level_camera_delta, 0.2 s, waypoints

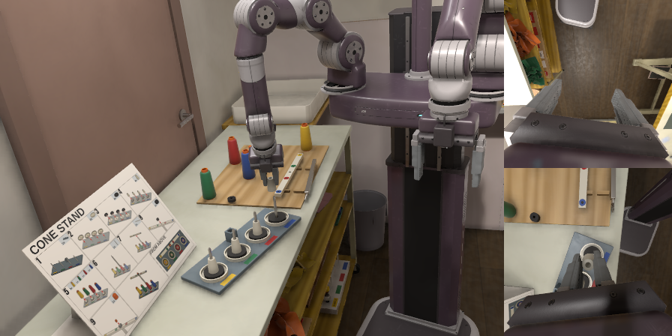R -29 642 1290, 3 94 34, 100 0 -10, 23. L 316 449 832, 0 100 0, 85 0 -53, 94. Base. Camera 795, -6 42 91, 99 13 0

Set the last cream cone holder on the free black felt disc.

R504501497499500500495 L499500501500500500500 B500500500
